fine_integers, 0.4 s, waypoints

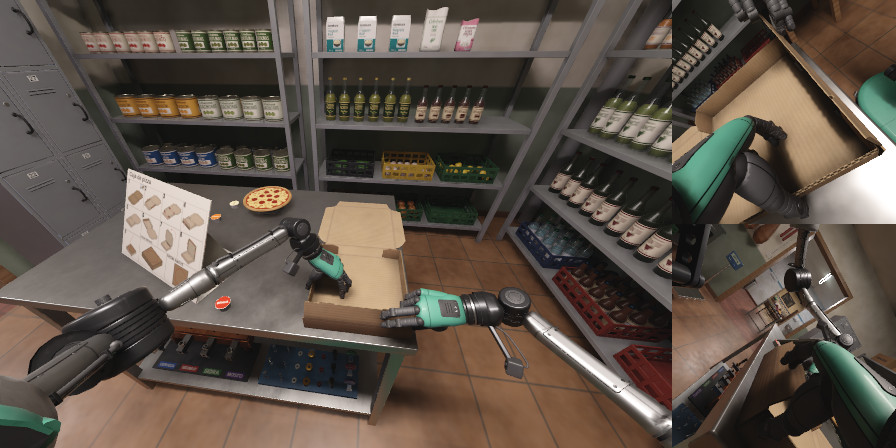R 391 -105 917, 21 58 -79, -26 81 53, 83, tips 18 -2 125, 23 95 127, 7 96 125, -10 40 63, -21 39 58. L 492 90 875, 0 17 -99, -2 99 17, 85, tips 14 4 125, 24 -97 126, 6 -95 125, -10 -40 61, -21 -40 56. Base. Head 7 35. Camera 101 10 1418, 79 10 -61, 12 -99 0
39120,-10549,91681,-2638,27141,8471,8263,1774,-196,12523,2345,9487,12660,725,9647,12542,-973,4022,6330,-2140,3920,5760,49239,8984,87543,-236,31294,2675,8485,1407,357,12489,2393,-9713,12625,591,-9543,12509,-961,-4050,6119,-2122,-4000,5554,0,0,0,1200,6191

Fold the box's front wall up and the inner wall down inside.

40775,-9837,90981,-1352,27965,6477,6882,1530,255,12583,2348,9561,12596,599,9545,12513,-976,4027,6034,-2053,3969,5478,49194,9179,86711,-256,31337,3018,6985,1518,42,12584,2388,-9609,12627,590,-9395,12510,-961,-4100,5848,-2123,-4099,5328,-11,-4,-2,1199,6188
